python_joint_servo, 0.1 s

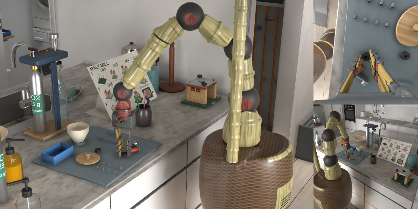R joints -35 9 38 97 0 35 104, 447 287 34, 0 0 -100, 93 36 0, 26. Torso joints 254. Base. Camera -794 1714 990, 56 -75 -36, -80 -60 0
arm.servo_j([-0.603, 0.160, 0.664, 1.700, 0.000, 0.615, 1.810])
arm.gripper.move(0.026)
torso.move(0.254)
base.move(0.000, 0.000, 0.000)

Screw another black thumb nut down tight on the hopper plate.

arm.servo_j([-0.602, 0.153, 0.662, 1.704, 0.000, 0.617, 1.809])
arm.gripper.move(0.016)
